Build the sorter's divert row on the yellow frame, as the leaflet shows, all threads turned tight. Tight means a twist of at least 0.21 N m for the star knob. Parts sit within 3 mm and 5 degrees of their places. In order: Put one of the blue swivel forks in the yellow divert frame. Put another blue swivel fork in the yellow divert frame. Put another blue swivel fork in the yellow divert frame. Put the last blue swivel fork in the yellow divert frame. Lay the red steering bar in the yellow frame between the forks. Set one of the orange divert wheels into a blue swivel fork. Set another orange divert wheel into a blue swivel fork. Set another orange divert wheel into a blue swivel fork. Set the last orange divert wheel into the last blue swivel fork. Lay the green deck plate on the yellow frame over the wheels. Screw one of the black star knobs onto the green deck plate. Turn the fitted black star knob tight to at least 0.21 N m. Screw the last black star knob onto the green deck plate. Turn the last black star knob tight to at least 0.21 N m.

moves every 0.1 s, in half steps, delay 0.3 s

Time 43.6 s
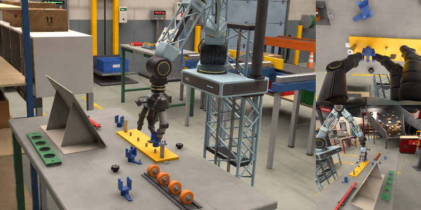C515 R498636641500600500451500587031t500472676i530595676m500526678r470595676e555473678

R500504498
R497508497
R497510497
R498510499
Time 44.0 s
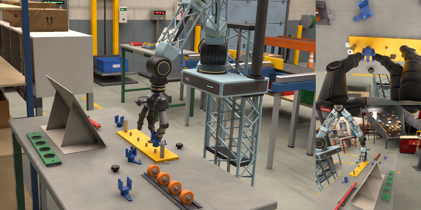C515 R498636641500600500451500587031t500472676i530595676m500526678r470595676e555473678

R500510500
R500512500
R500512500
R500512500
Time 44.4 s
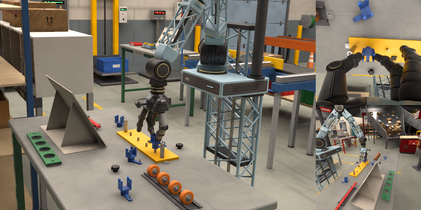C515 R498638641500600500451500587031t500472676i530595676m500526678r470595676e554474677

R500510500
R500510500
R500512502
R500512502
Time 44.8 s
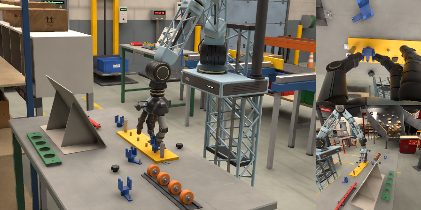C515 R498641641500600500450500587031t500472676i530595676m500526678r470595676e552476675

R500510500
R500506500
hold
hold
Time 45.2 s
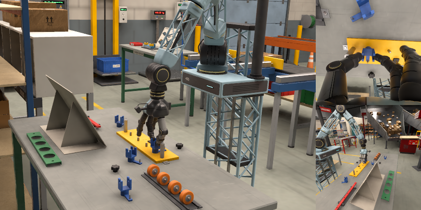C515 R498643641500600500450500587031t500472676i530595676m500526678r470595676e552477674

Rt500509497m500486495
R500500500t500502499m500497499
R500498500t500499500m500501500
hold
R500496502t500499500
R500490502502498500500t500499500m500501500
R500472500502496500500t500498500
R499454494500492500500m500501500
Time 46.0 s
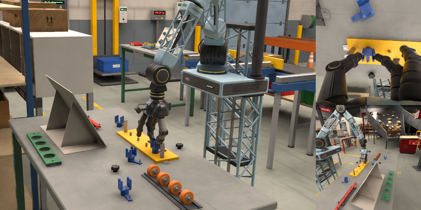C515 R498643641500600500451500587035t500470676i530595676m500528678r470595676e551477674

R490444465500478500500t500495500i500507497m500505500r500507497
R481446431500464500500t500494500i500518490m500506500r500518490
R473468397502450500500i500520488r500520488
R469490382501442498500i500518488m500503500r500518488
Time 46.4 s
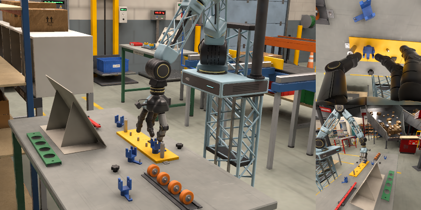C515 R497635638500600500444500583038t500468676i530596675m500529678r470596675e554473678

R465506375500436498500i500513491r500513491
R465510373498434499500i500509493r500509493
R465512375498430500500i500506495r500506495
R465512375498430500500
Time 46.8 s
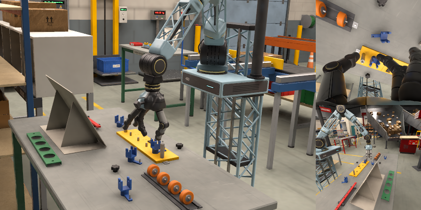C515 R491631615500600501416500555048t500463676i530619662m500534678r470619662e549480671

R465512375498430499500i500504496r500504496
R468510376498432499500e452584456
R467510382496438499500
R471512388496446499500i500505496r500505496
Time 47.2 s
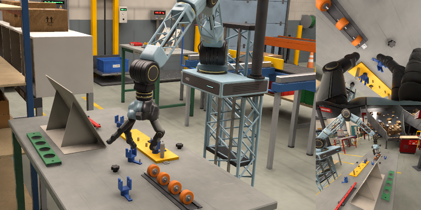C515 R484633589500600502400500508049t500463676i530622660m500535678r470622660e539495662

R473512397498454499500
R474512410498464500500i500503497r500503497
R479514421496470501500
R485518438496482501500
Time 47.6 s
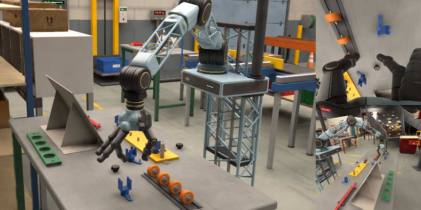C515 R477635566501600502405501468049t500463676i530624657m500535678r470624657e530515654

R488520460498492500500
R495516479
hold
hold
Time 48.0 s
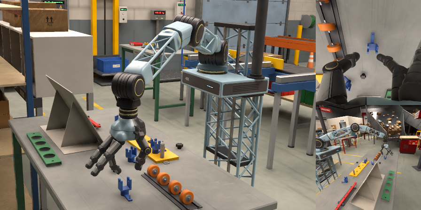C515 R473638553500600502411501455049t500463676i530625656m500535678r470625657e525534649

hold
hold
R500502500
R496506501498500500500
